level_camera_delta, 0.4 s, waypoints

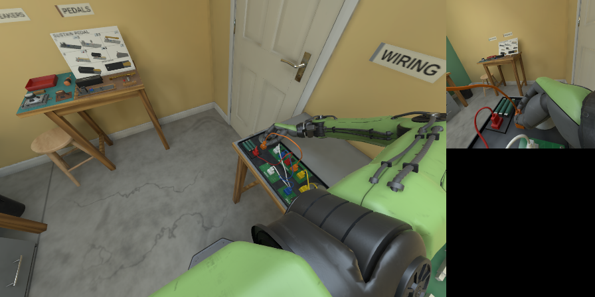R 201 520 454, -66 69 -30, -47 -6 88, 2, tips 14 36 125, 16 60 126, 7 45 62, -10 43 55. Base. Head -29 52. Camera 569, 0 78 62, 100 0 0

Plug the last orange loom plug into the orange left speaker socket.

R500502500500500500498t504527488i504473488m500500500r500500500 B500500500
